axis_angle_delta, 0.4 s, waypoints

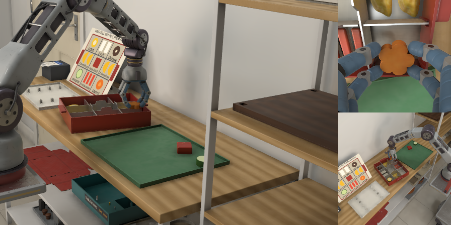R 902 235 87, -1 0 -100, 97 -24 0, 34, tips 19 -25 146, 18 26 146, -18 26 146, -18 -25 146. Base. Camera -50 -1326 657, 55 77 -31, 82 -57 4

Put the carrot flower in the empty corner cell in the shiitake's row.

position: 0.1 0.2 -2.6; rotation: -0.22 0.97 -0.03 0.1; gripper: 3.1; thumb: 0.0 0.1 0.0; index: 0.0 -0.2 0.0; middle: 0.0 -0.2 0.0; ring: 0.0 0.2 0.0
base: 0.0 0.1 0.0
